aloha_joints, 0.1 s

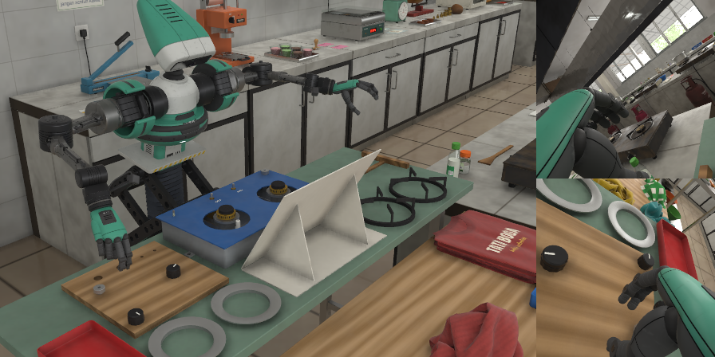R joints 124 83 -117 72 90 -51 6, 542 -620 77, -1 1 -100, 96 -29 -2, 44, tips 15 17 124, 23 76 125, 6 76 125, -10 40 66, -21 40 59. L joints 120 103 -104 122 14 -48 76, 545 514 226, 64 31 -71, -63 -33 -71, 73, tips 15 -3 125, 21 -91 126, 4 -91 125, -12 -91 122, -27 -91 108. Torso joints 188. Base. Camera 1688 -1382 872, -60 70 -40, 76 65 0
[2.087, 1.805, -1.821, 2.130, 0.245, -0.830, 1.328, 0.76, 0.015, -0.003, 0.125, 0.021, -0.091, 0.126, 0.004, -0.091, 0.125, -0.012, -0.091, 0.122, -0.027, -0.091, 0.108, 2.161, 1.456, -2.038, 1.257, 1.576, -0.884, 0.111, 0.46, 0.015, 0.017, 0.124, 0.023, 0.076, 0.125, 0.006, 0.076, 0.125, -0.010, 0.040, 0.066, -0.021, 0.040, 0.059, 0.188, 0.000, 0.000, 0.000]

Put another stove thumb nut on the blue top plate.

[2.086, 1.804, -1.823, 2.129, 0.243, -0.830, 1.330, 0.76, 0.015, -0.003, 0.125, 0.021, -0.091, 0.126, 0.004, -0.091, 0.126, -0.013, -0.091, 0.122, -0.027, -0.093, 0.107, 2.114, 1.353, -2.083, 1.003, 1.762, -0.825, -0.062, 0.46, 0.015, 0.017, 0.124, 0.023, 0.076, 0.125, 0.006, 0.076, 0.125, -0.010, 0.040, 0.066, -0.021, 0.039, 0.059, 0.188, 0.000, 0.000, 0.000]
